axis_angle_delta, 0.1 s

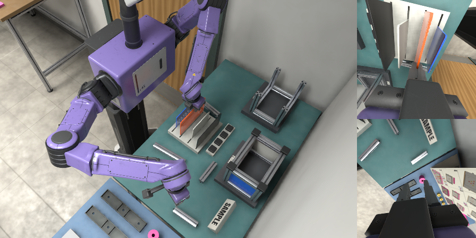R 531 -329 297, 0 0 -100, 95 -32 0, 38. L 311 91 153, 0 24 -97, -100 0 0, 3. Base. Camera 712 -550 1239, -33 42 -84, 78 63 1

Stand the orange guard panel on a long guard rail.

right position: 0.0 0.0 0.0
left position: 0.0 0.0 6.5; rotation: 0.45 0.90 0.01 0.2; gripper: 0.0
base: 0.0 0.0 0.0
